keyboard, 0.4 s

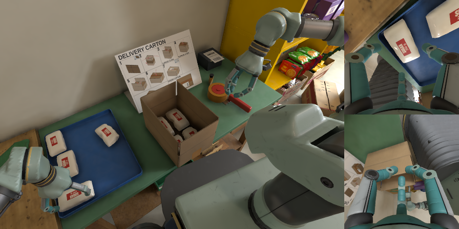R 214 475 490, -35 91 -24, -13 -30 -94, 20, tips 0 -18 146, 16 9 147, -15 9 147. L -360 647 183, 0 100 0, -47 0 88, 97, tips 0 57 146, 49 -28 147, -49 -28 146. Base. Camera 733, -1 78 63, 100 2 0

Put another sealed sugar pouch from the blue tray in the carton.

L> a1 f36 w1 e2 z6 thumb 0 2 0 index 2 -1 0 middle -2 -1 0
